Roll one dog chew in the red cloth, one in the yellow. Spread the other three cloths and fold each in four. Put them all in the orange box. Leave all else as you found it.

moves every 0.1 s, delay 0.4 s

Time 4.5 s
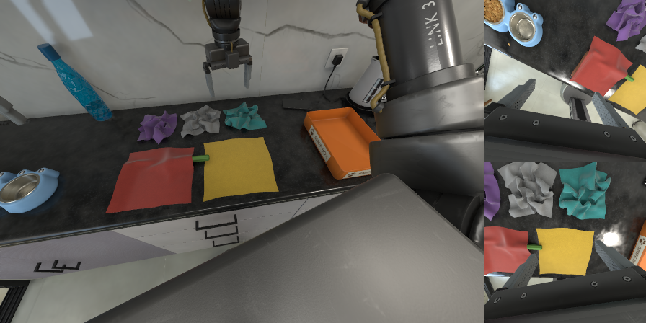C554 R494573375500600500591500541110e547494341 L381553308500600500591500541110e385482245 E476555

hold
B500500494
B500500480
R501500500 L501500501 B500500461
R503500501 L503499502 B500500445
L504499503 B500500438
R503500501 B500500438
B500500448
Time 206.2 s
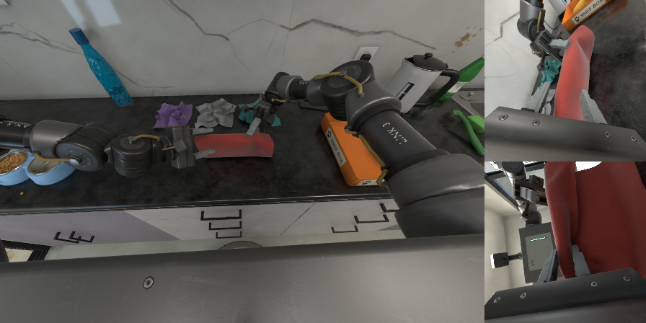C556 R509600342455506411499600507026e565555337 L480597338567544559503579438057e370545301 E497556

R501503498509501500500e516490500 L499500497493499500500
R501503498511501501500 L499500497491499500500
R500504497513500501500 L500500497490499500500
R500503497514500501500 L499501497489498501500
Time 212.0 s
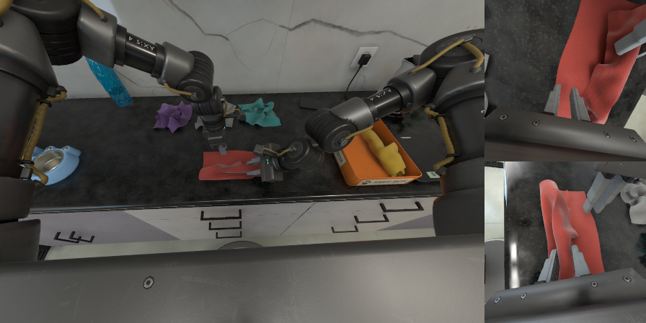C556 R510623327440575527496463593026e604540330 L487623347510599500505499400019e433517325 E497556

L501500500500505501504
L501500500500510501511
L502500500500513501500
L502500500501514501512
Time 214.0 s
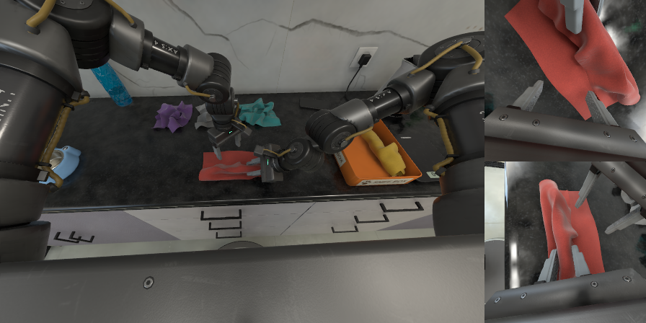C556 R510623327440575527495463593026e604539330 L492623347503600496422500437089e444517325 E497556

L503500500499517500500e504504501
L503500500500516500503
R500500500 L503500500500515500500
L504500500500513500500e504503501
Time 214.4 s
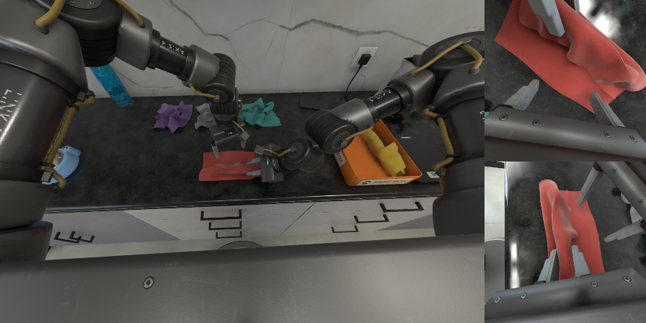C556 R510623327440575527495463593026e604540330 L493623347502600496408500461103e447518325 E497556

L503500500500511500500
L503501500500509500500
L502504500500508500500
L503507499501507500500e501508502
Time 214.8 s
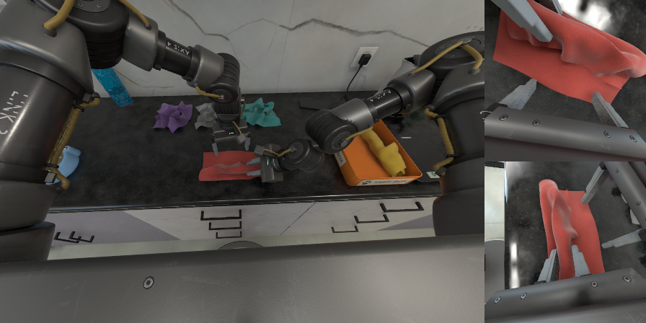C556 R510623327440575527495463593026e604539331 L494624347500600495402499481106e449518325 E497556

L503510498501505500500e498513504
L502511498501504500500e498513504
hold
L500503500501501500500
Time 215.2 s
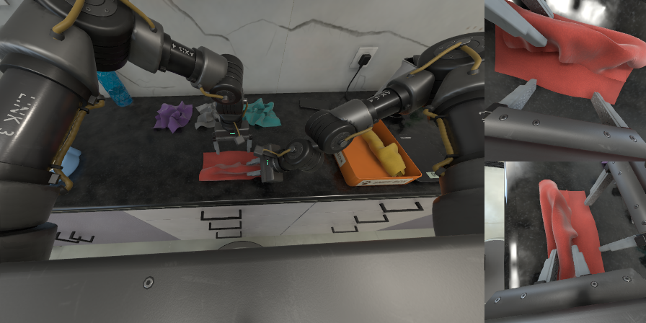C556 R510623327440575527495463593026e604540330 L496625347500600494400499494106e450520325 E497556

hold
hold
L500500500
hold
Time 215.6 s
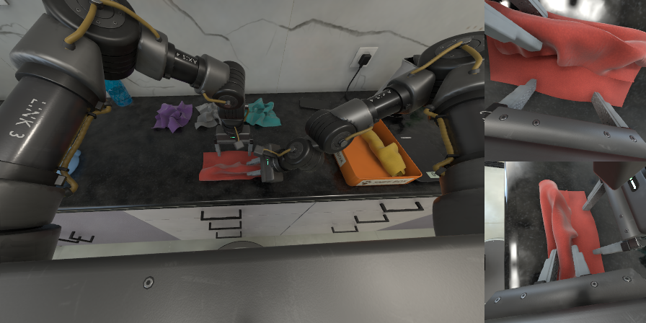C556 R510623327440575527495463593026e604540330 L496628347500600496400500499106e450523326 E497556

L500501500
L500502500
L500503500
L500504501
L500503503
L500503505
L500503508
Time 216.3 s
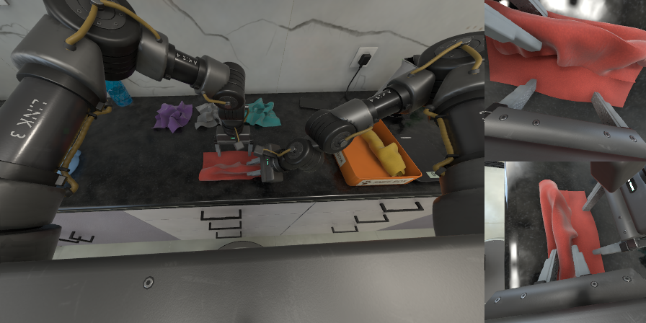C556 R510623327440575527495463593026e604540331 L496628347500600496400500499106e450523327 E497556

L499503510
L499503510
L499503512
L499503512
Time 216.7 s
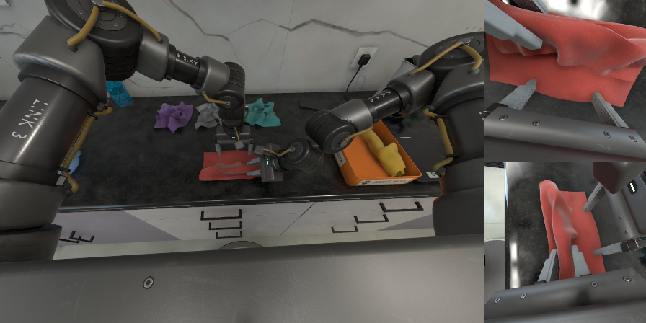C556 R510623327440575528496463593026e604540331 L497628348500600496400500499106e450524327 E497556

L499503513
L499503513
L499503514
L499503513
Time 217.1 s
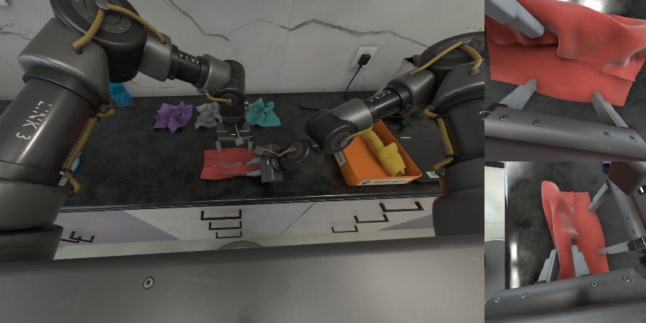C556 R510623327440575527496463593026e604540331 L497628352500600496400500498106e451525327 E497556

L499503513500500500500
L499503513
L499503512
L500503511
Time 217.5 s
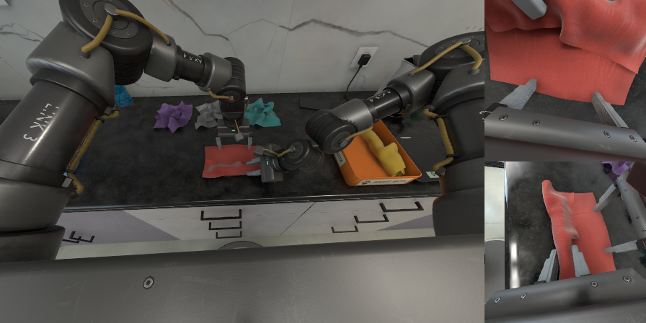C556 R510623327440575528496462593026e604540331 L496628357500600496400500499106e453526327 E497556

L500503509
L500503507
L499503505
hold
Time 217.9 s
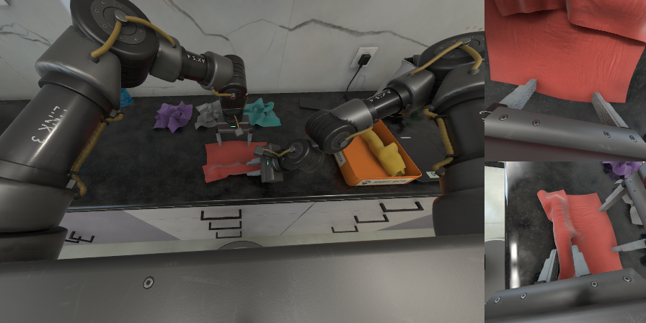C556 R510623327440575527495463593026e604540331 L496628361500600496400500499106e455528327 E497556

L499503502
hold
hold
R500502500497500499500
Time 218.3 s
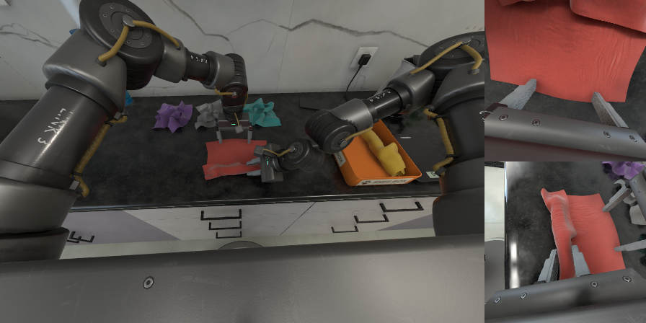C556 R510623327440575528496462593026e604540331 L496628364500600496400500499106e456528327 E497556

R500504500493500497500
R500505501491501495500e482481504
R500506501490501494500
R500505501492501495500
R500504500494501496500
